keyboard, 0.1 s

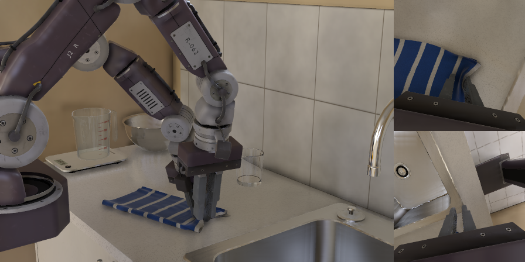R 15 440 1023, -8 98 16, -90 0 -43, 15. L 11 558 1281, 20 94 27, 81 0 -59, 24. Camera 575, 0 26 96, 100 0 0

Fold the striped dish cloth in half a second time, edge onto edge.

L> a4 r6 w3 x10
